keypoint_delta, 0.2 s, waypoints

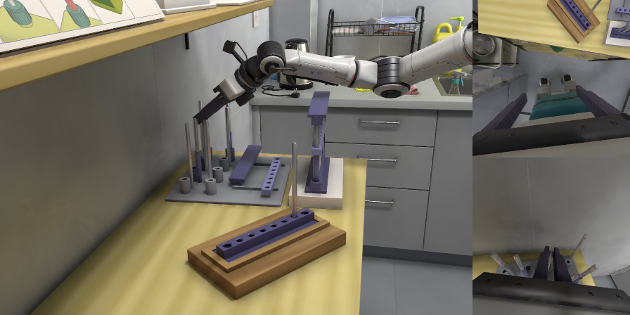R -106 335 1204, -69 62 36, 46 0 89, 12. L 367 166 629, 0 100 0, -4 0 100, 128. Camera 493, -1 35 94, 100 4 0

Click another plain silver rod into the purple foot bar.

R500500500506500511495500490 L500500500
